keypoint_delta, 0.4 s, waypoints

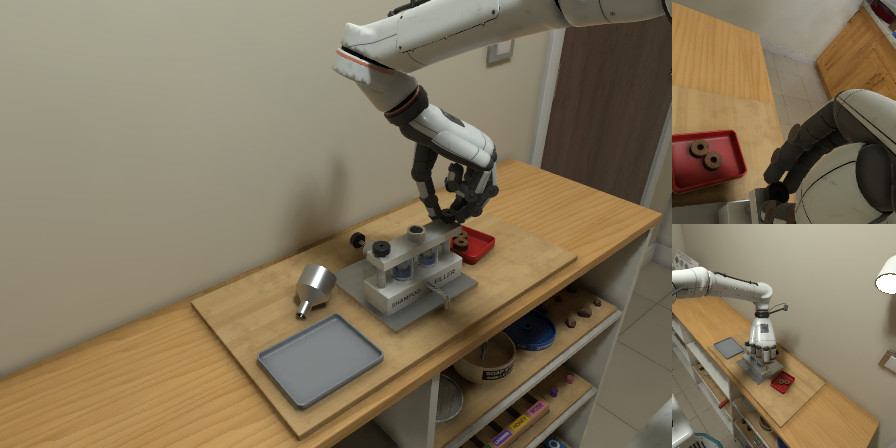R 169 427 738, 0 100 2, 100 0 6, 17, tips 22 45 177, 34 82 178, 9 84 177, -15 61 79, -31 60 72. Base. Camera 577, -2 52 85, 100 4 0

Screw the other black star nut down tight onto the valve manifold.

R500499500522500514479500480t499518494i497490497m499492497r500500500l501500500 B500500500
